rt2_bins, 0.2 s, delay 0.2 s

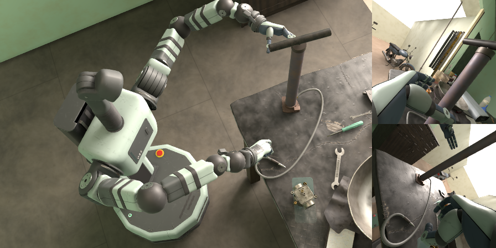R 545 133 1043, 22 7 -97, 33 93 14, 17, tips 13 19 90, 14 60 92, 6 36 62, -8 34 56. L 478 483 1184, 55 -83 -9, -84 -55 -3, 80, tips 13 7 104, 18 -85 105, 3 -86 106, -10 -85 102. Camera 717 -360 2584, -28 30 -91, 90 41 -15

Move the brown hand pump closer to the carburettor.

0 134 139 106 114 115 139 203 128 128 128 128 128 128 128 128 128 128 128 128 136 126 134 128 127 127 4 128 128 128 128 128 128 128 128 128 128 128 128
